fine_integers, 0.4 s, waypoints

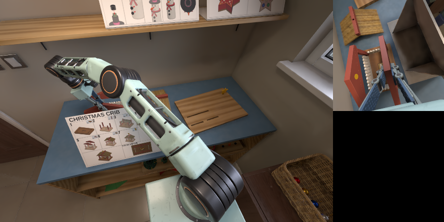R 563 345 187, -2 -30 -95, -100 8 -1, 17. Base. Head -14 51. Camera -6 117 767, 61 -15 -78, -24 -97 0
56345,34497,18727,19725,-21386,3076,1730,0,0,0,-2438,8942

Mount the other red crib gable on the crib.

56351,34511,17751,19727,-21390,3082,0,-11,4,0,-2427,8915
